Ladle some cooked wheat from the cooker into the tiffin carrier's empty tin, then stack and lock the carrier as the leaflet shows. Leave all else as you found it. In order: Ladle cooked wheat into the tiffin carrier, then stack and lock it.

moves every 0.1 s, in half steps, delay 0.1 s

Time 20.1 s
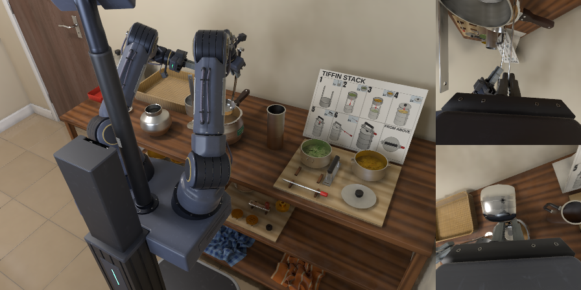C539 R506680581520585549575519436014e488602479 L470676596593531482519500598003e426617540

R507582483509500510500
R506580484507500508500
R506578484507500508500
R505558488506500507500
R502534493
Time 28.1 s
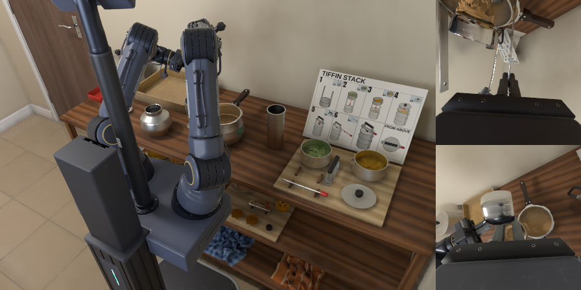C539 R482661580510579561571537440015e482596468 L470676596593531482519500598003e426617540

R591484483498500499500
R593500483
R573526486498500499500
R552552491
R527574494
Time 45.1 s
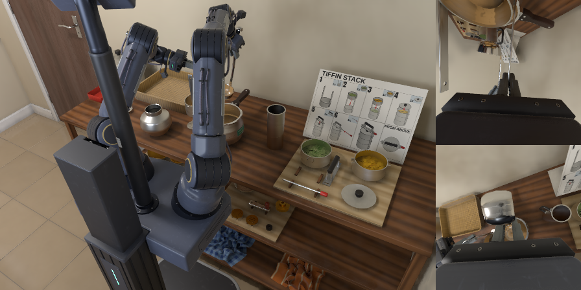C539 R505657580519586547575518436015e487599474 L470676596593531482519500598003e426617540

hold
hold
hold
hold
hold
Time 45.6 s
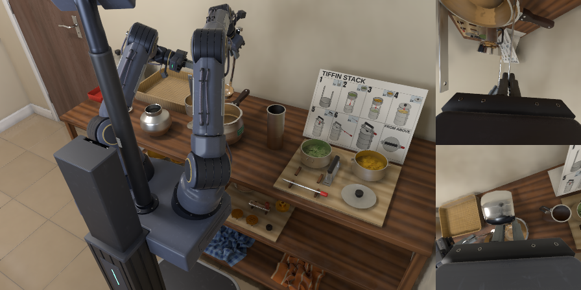C539 R505657580519586547575518436015e487599474 L470676596593531482519500598003e426617540

hold
hold
hold
hold
hold
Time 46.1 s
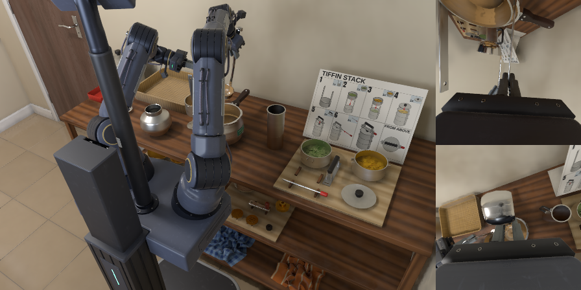C539 R505657580519586547575518436015e487599474 L470676596593531482519500598003e426617540

hold
hold
hold
hold
hold
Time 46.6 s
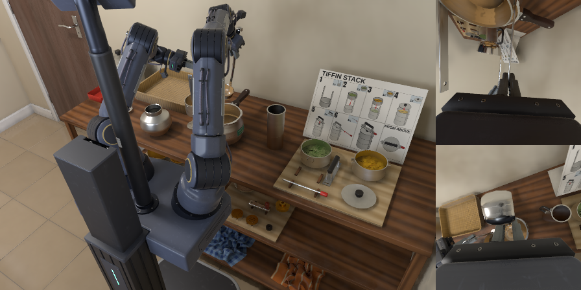C539 R505657580519586547575518436015e487599474 L470676596593531482519500598003e426617540

hold
hold
hold
hold
hold
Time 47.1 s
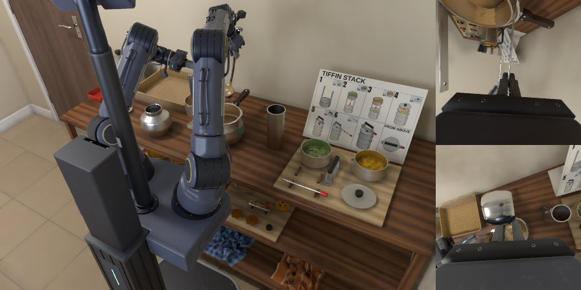C539 R505657580519586547575518436015e487599474 L470676596593531482519500598003e426617540

hold
hold
hold
hold
hold
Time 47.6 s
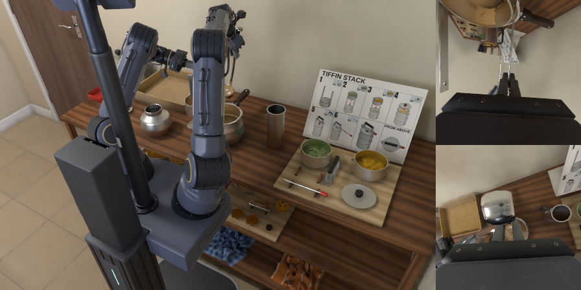C539 R505657580519586547575518436015e487599474 L470676596593531482519500598003e426617540

hold
hold
hold
hold
hold
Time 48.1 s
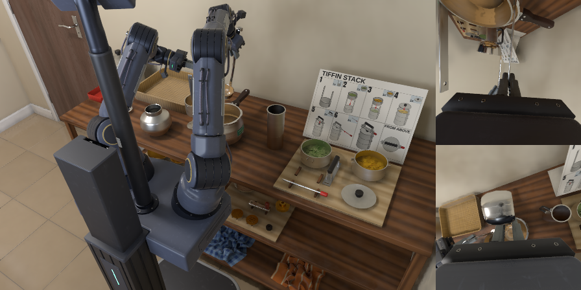C539 R505657580519586547575518436015e487599474 L470676596593531482519500598003e426617540

hold
hold
hold
hold
hold
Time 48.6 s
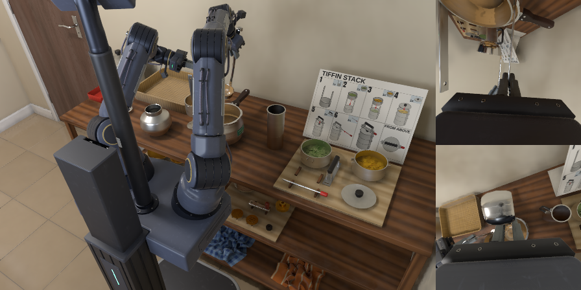C539 R505657580519586547575518436015e487599474 L470676596593531482519500598003e426617540

hold
hold
hold
hold
R511498495
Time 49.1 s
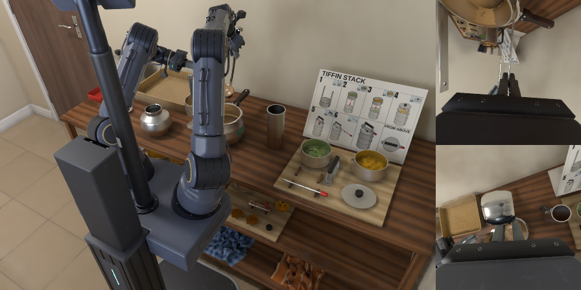C539 R505657580519586547575518436015e487599474 L470676596593531482519500598003e426617540

R522500489498502501500
R530504476497506503500
R531510464496512507500
R516522443489522512500
R498534425484532517500
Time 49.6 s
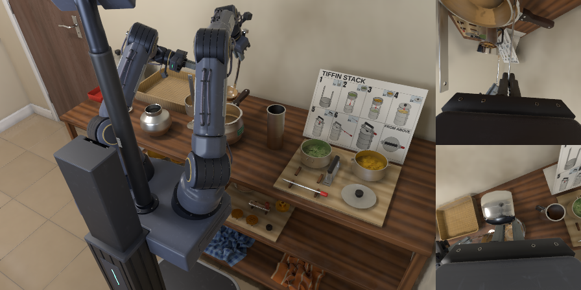C539 R510658577519587545572518433015e489599472 L470676596593531482519500598003e426617540

R483540417483536520500
R481546410482538522500
R479554410480538525500
R477558415481540529500
R473564423483538532500
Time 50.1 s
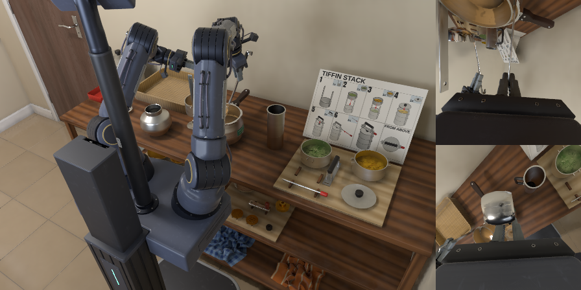C539 R507671554512596524540518410015e489595464 L470676596593531482519500598003e426617540

R472568429485536534500
R470572436488534535500
R466576443490532536500
R467578453493530540500
R465584460496530541500
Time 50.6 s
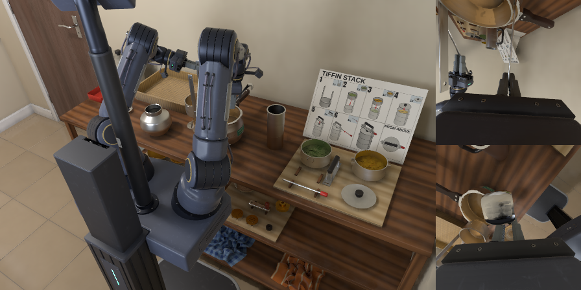C539 R499690536486598512503513401015e494595461 L470676596593531482519500598003e426617540

R465586469498528542500
R463588476501526544500
R466590483504524543500
R466590489506524542500
R466592489507524544500e604584554
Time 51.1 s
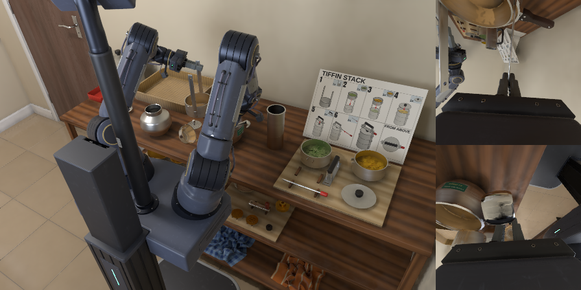C539 R489715529453586520472507404015e508602470 L470676596593531482519500598003e426617540

R468588491507522544500e612604546
R472588490508520539500e615622534
R481580491507516531500
R493566492506510519500
R504552493503506510500
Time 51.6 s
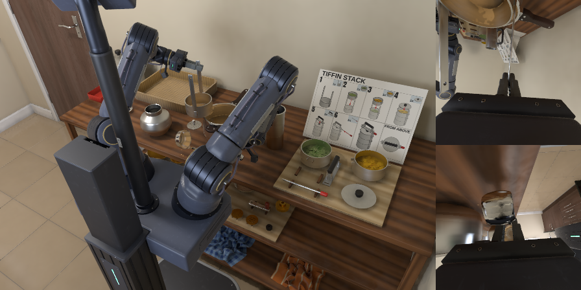C539 R481739527431563536452498412015e537630480 L470676596593531482519500598003e426617540

R507534494
R505522494501500502530
R501510496
R499502498
R499500498502500499500
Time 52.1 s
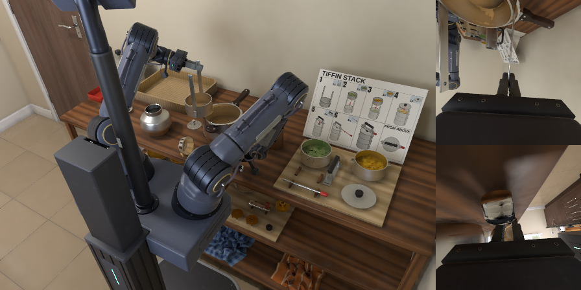C539 R482749526429559539449496414015e543641481 L470676596593531482519500598003e426617540

hold
R499498498
hold
hold
hold
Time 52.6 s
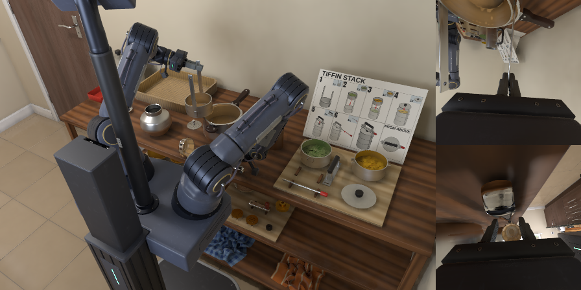C539 R482749526429559539450497414045e544642481 L470676596593531482519500598003e426617540

hold
hold
R500500500
hold
hold
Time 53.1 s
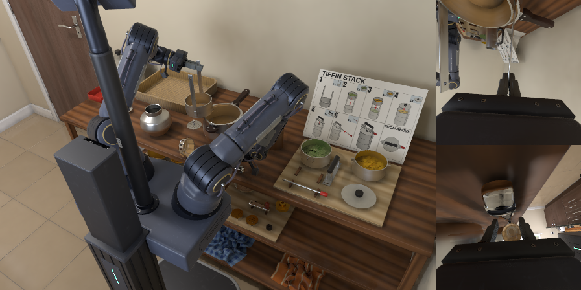C539 R482749526429559539450497414045e543642481 L470676596593531482519500598003e426617540

R498498499
hold
R499496498 L499496498
R499488498 L503488495
R499478498 L508478491
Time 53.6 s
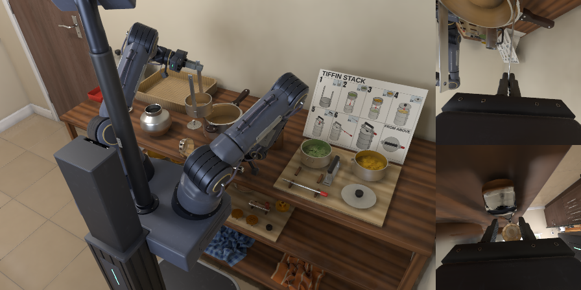C539 R482749526429559539450497414045e543641481 L470676596593531482519500598003e426617540

R504460499 L516474478498502501500
R512446498498502499483 L526476461498506501500
R534450500495510497500 L536484439498510499500e516478464
R559464501492516494500 L543490422499512498500e521478458
R582476501489520493500 L551496412498514501500e519478452
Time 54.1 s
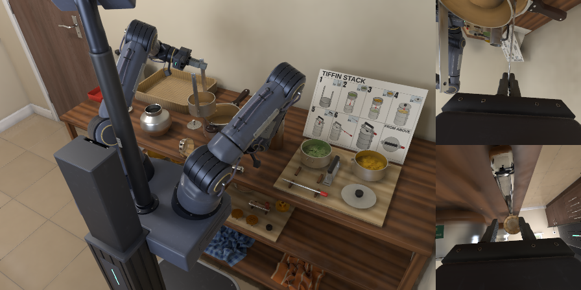C539 R486738526432561540447496416045e539630476 L476671588593531478523500597003e428612533

R597482502487524491500 L554496409498514501500e519480452
R604484504487526491500 L556496410498514501500e520482454
R606482504486528489500 L559496411498516501500e520486456
R605482502486528489500 L563498416498516501500e521492460
R605484502486526489500 L566500420498516501500e524496463
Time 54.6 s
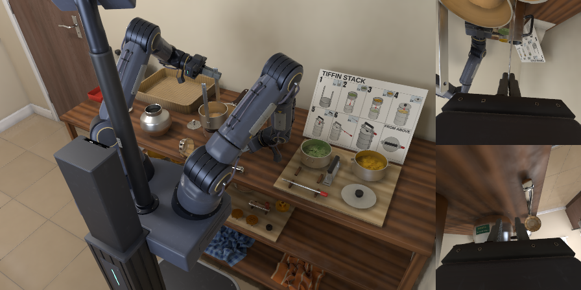C539 R510733527445570546430492429028e535619469 L490671565590531468534500594003e433607519

R607484503486526489500 L572506428498516501500e531506472
R603484502487526491500 L575516444498516501500e542520485
R605486502486528489500 L573534465498516501500e552540505
R605486502486528489500 L569552486498516501500
R605490502486526489500 L553558503500514500500
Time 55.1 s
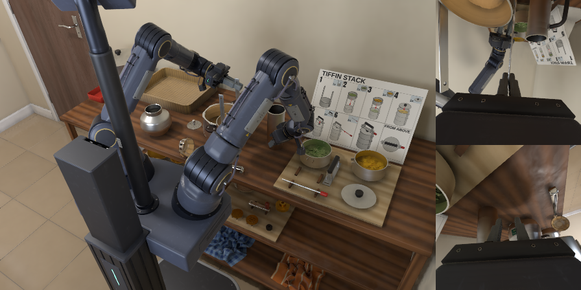C539 R542729527466581547412490453028e532616469 L512675546583531453549500587003e443611514

R607492501486526489500 L539552511500512500500
R606494499486528489500 L522538512499508502500
R606498499486528489500 L511522509498504501500
R606502499486528489500 L501508504
R602504499486526489500 L498500501498500501500
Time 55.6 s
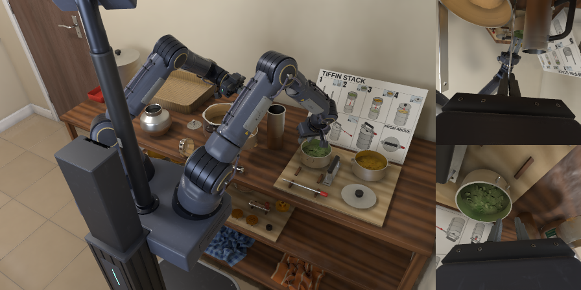C539 R573727527485589542403494478028e532620474 L523688548578531445558500582003e452623521

R592506500486524489500 L496498499499500502500
R573508499489520491500
R550506500494514493500
R531502499497508497500
hold
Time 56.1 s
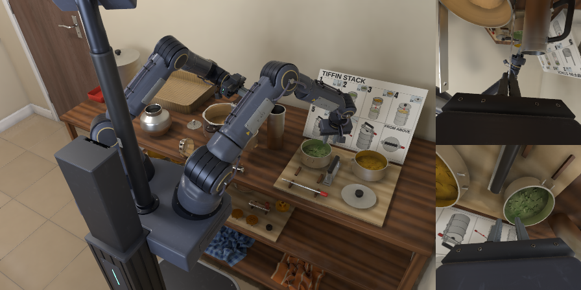C539 R595730526499594534400499498028e536630481 L523688548577532445558500582003e452624522

hold
R498498499
hold
hold
hold
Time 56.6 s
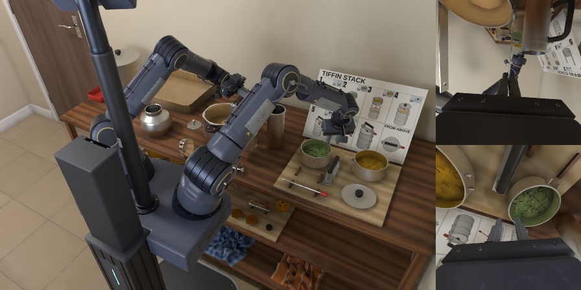C539 R597730526500594533400500499028e536631482 L523688548577532445558500582003e452624522

R496496499 L496496499
L494496500
R496496499
hold
hold
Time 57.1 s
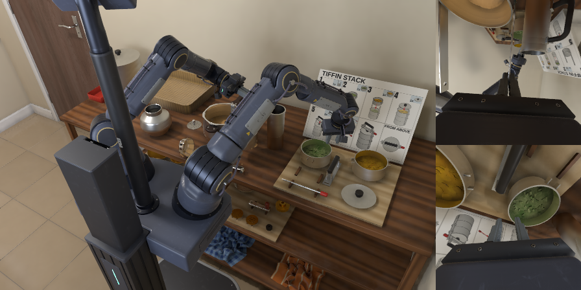C539 R597730526500594533400500499028e536631482 L522688548577532445558500582003e452623522

hold
hold
R496508499 L498504499
R495520497499500498500 L498516499e511516503
R496534495 L498534499e517526507
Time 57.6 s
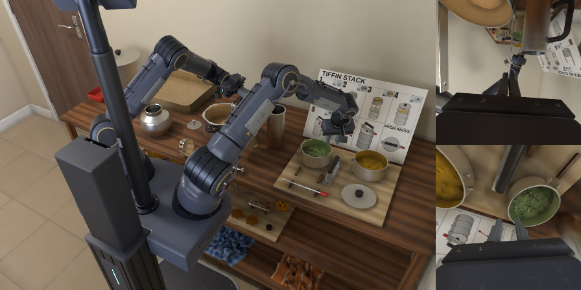C539 R597730526500594533400500499028e536631482 L522689548577532445558500582003e452624522

R498540494 L497548497e517532514
R498536494 L496556499e516536518
R498524499 L496556499e516538518
R498512499 L496546499
L498532499
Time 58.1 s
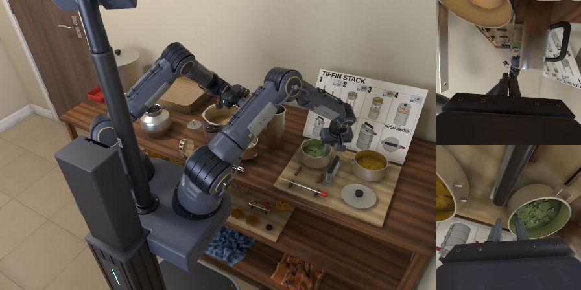C539 R597740526500594533400500499028e539636483 L523702548578531445558500582003e456632525

L496520499
L496510499
hold
L498498499
R498498499500500500472 L498498499500500500540
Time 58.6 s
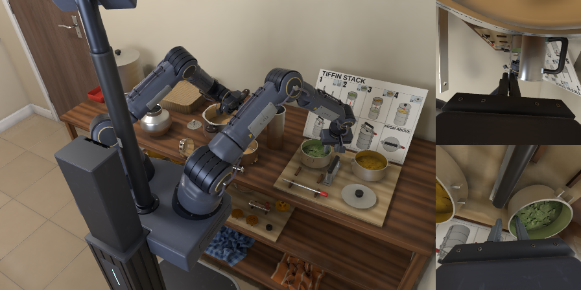C539 R597740525500594533400500499028e539636483 L523708548578531445558500582003e457635526

L498498499500500500540
L498498499500500500540
L498498499500500500540
L496500499500500500532
L496500499
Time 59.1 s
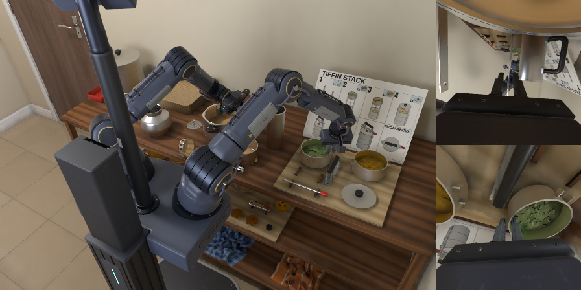C539 R597741525500594533400500499012e539637483 L523708548578532445558499582020e457635526

hold
hold
hold
hold
hold
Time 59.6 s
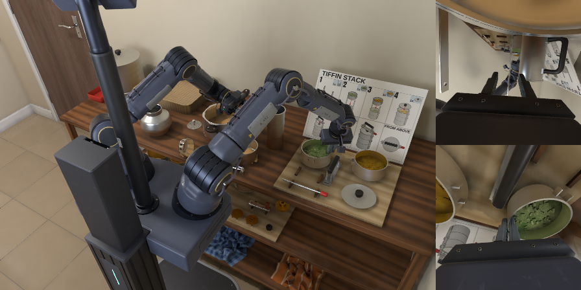C539 R597741525500594533400500499004e539637483 L523708548578532445558500582045e457635526

hold
hold
hold
R496486499 L489494505
R496474499 L477490513
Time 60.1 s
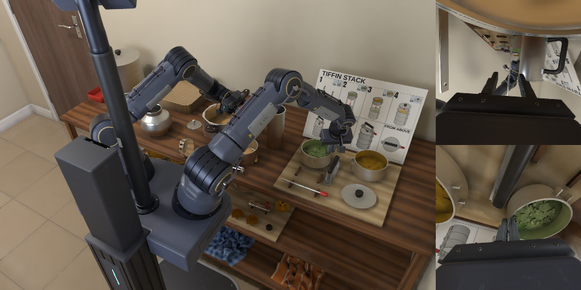C539 R597741525500594533400500499004e539637483 L523708548578532445558500582045e457635526

R489454499 L456482526
R485444498 L445478531
R487456500 L460484520e472488525
L485494507e462486532
L499498498500502500500e455486539
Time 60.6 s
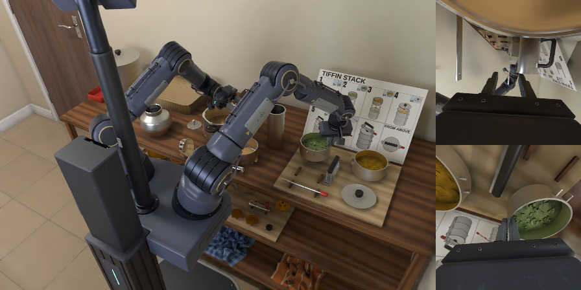C539 R595731525501594533400501499004e535630482 L513705554578532446558499582045e452632531

Le451488540
Le453492537
Le452496535
Le452500535
Le454504535
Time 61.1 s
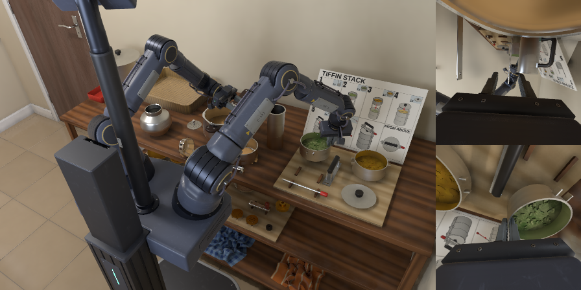C539 R595731525500594533400501499004e535630482 L513705554577532445558500581045e439628541

R489488497 L489496499504502499540e458500527
R461464497501502502500 L467488493510508499540e466484510
R434442495 L447480483519516501540
R419432493500502500500 L438478467529524500540
R419434493e432436483 L438480454535528498540
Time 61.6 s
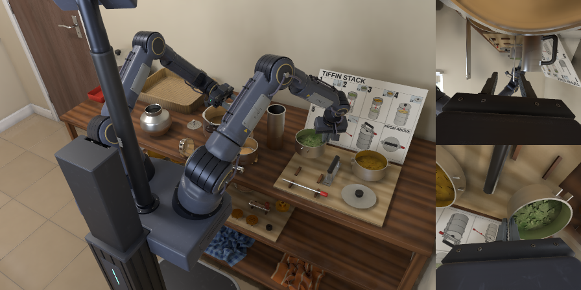C539 R588725525501594533400500500004e529622480 L507702552574536443563493577053e428624545

R419434493 L439482449537530497540
R419436495499502502500 L438480448539532499528
R417436496 L436480448540532501500
R416436498501502502500 L436480448539532499500
R413436503501502502500 L436480448539532499500
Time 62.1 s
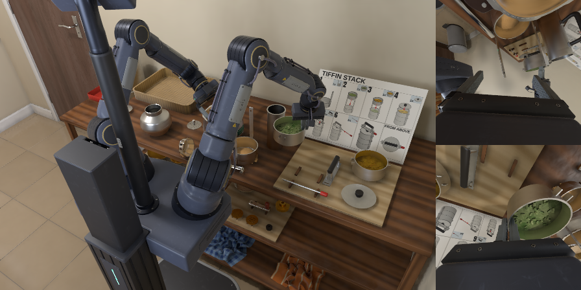C539 R566707524501594533400501502004e511604472 L490697540558555441581468550110e419609534

R414442505 L437480450537530499500
R414446513500502500500 L438480452537532499500
R414450520 L438480452539532499500
R411458529499502502500 L438480452539530499500
R414466534499502502500 L438480452540530501500
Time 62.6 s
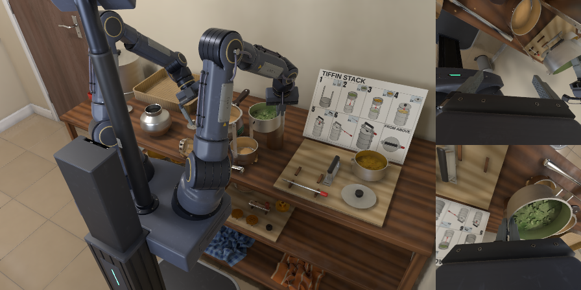C539 R544693527502594533400501504004e493595461 L475693528545573449589455513110e402596518

R428478538 L440478453540532501500
R444486536 L439478451537532499500
R464492526 L439478451537532499500
R477494515 L439476451539532499500
R489496505 L440476453539532499500
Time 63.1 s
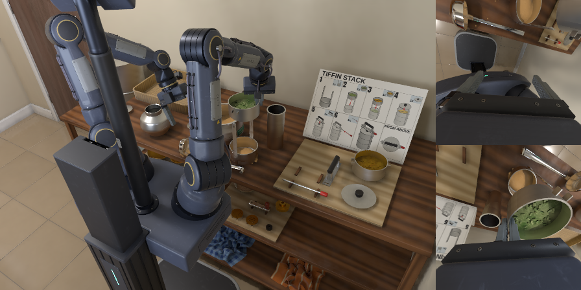C539 R525687537502595532400501505004e483594462 L456687514533589470584458466110e376593503

L441478455538530501500
R499498498501502502500 L440476453540530501500
L443476455539530499500e403556498
L443476455537532499500
L445476456535530500500
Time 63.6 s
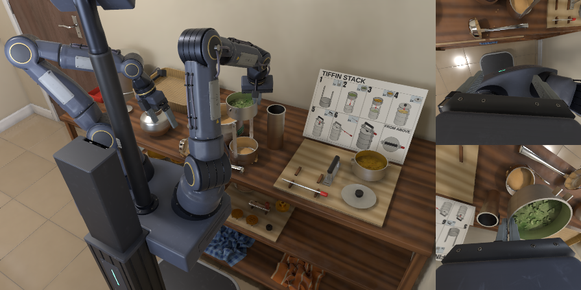C539 R524687538502595532400500506004e482594463 L441681503530595494570474433110e346605498

L451478461534526500500
L461482466527522500500
L474488475517516501500
L484494482509510503500
L493496490
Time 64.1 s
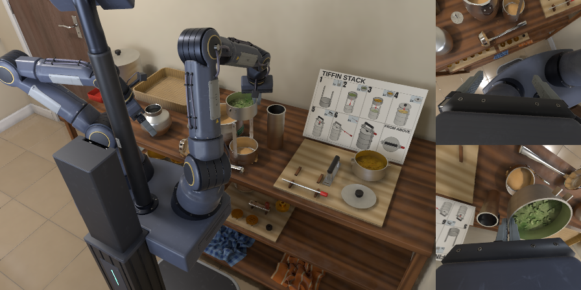C539 R524687538502595533400500506004e482594463 L428675494534593516551497414110e332619501

hold
hold
L501500498500500500500
hold
R501498498
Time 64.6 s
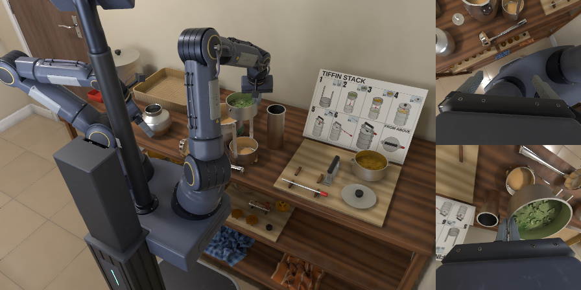C539 R524687538502595533400500506004e482594463 L426675493533593518548500412110e331619501

R503498497
hold
hold
R500500494502502501500
R500502494502504501500
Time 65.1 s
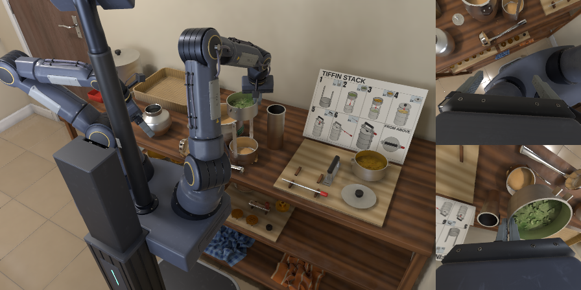C539 R524687538502595533400500506004e482594463 L426675493533593518548500412110e332619501

R501510496500504500500
R501520496
R501528496
R501536498501500502500
R501550498
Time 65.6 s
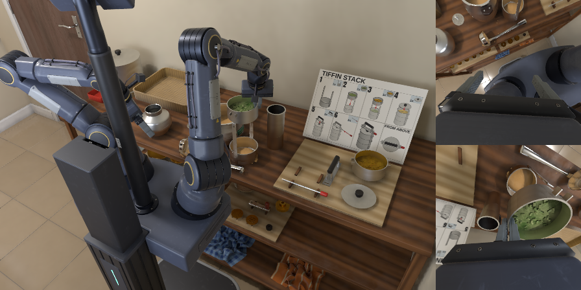C539 R524692537503594533400501508004e482595465 L426675493533593518548500412110e332619501

R499562498
R499566496
R499568496
R501568498
R501568498
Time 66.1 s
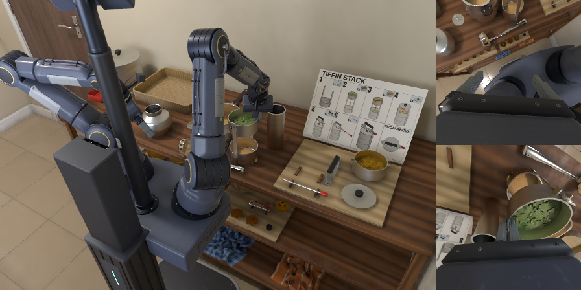C539 R524709538503594533400500508004e488599474 L426675493533593518548500412110e332619501

R501566496
R499560496
R499546498
R499530498
R499516498
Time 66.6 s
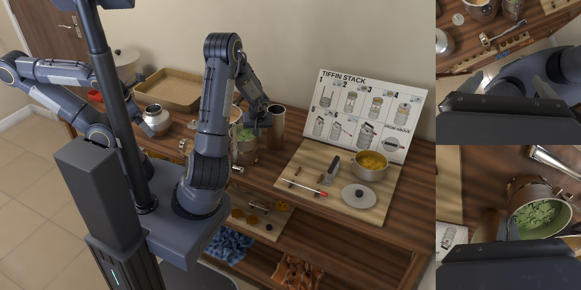C539 R525727538503594533400500508004e497606483 L426675493533593518548500412110e332619501

R501510496500500500524
R499504498
hold
hold
hold
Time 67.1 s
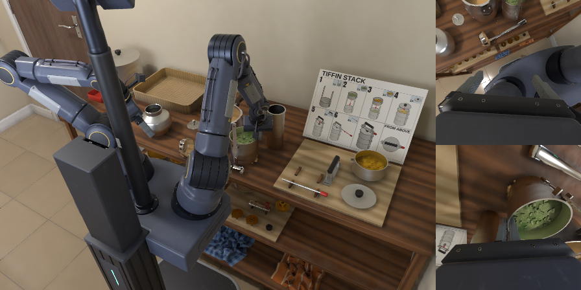C539 R525730538503594533400500508004e499608484 L426675492533593518548500412110e332619501

hold
hold
hold
R501488498
R501474498
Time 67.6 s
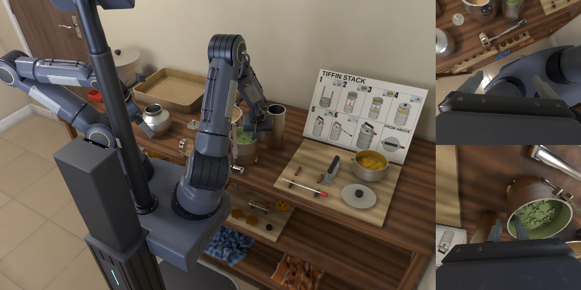C539 R524730538503594533400500508028e499608484 L426675493533593518548500412110e332619501

R505460494499498498500
R516452489497494497500
R536464481494484495500
R556484473491474492500
R581496463490466488500
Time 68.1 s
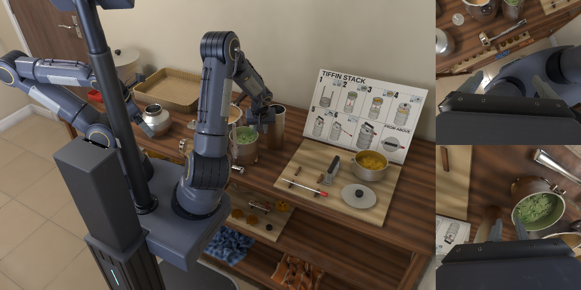C539 R528720536503595531400503502028e495604480 L426675492533593518548500412110e332619501

R593502455488458487500
R596506452485456486500
R600506451485456484500
R601508453485456484500
R599508454485456486500
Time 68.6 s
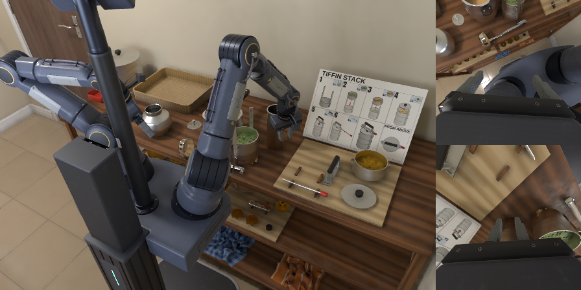C539 R550721525505598522406512468028e508607478 L427675492533593518548500412110e331619501

R601510453485456486500
R601510453487456483500
R600510451487456483500
R599510454487456485500
R599512454485456486500
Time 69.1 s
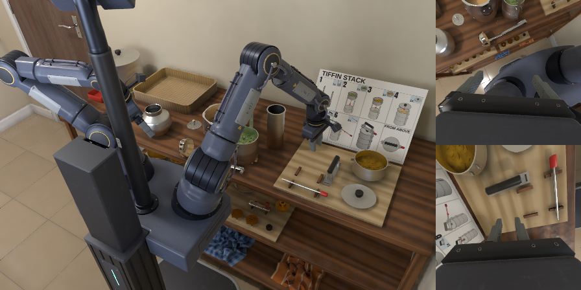C539 R581724511513599510433516427028e523613476 L427675492533593518548500412110e331619501

R601512453485456484500
R599510455487456483500
R599510455487456483500
R601512455485456484500
R598510458487456485500
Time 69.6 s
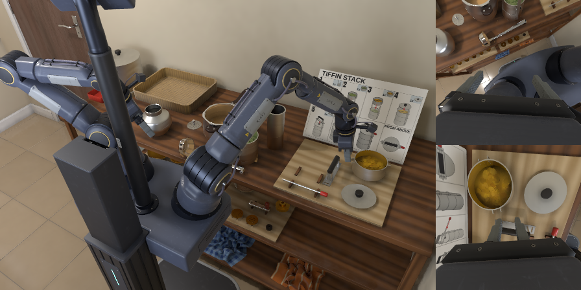C539 R608728498523597504472511405028e537623472 L427675492533593518548500412110e331619501

R587508461488460487500
R569506467490468488500
R549504477493478490500
R531502486496486493500
R511498497
